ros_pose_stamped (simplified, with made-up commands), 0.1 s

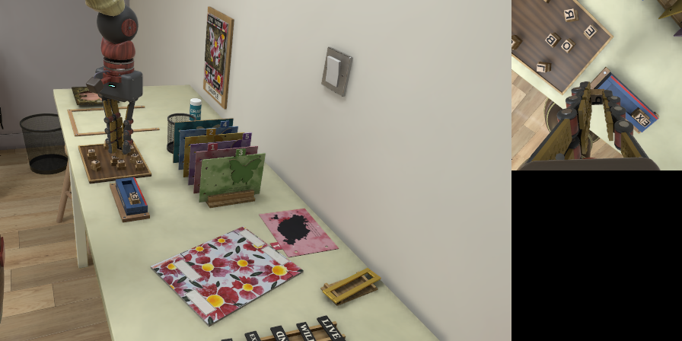R 455 217 115, 0 1 -100, 72 -70 -1, 15. Camera 297 -796 596, 41 79 -46, 91 -40 11
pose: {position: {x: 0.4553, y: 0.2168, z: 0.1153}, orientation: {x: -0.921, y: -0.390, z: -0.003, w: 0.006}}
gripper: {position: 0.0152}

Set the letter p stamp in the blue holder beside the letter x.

pose: {position: {x: 0.4580, y: 0.1706, z: 0.1110}, orientation: {x: -0.817, y: -0.576, z: -0.001, w: 0.001}}
gripper: {position: 0.0105}
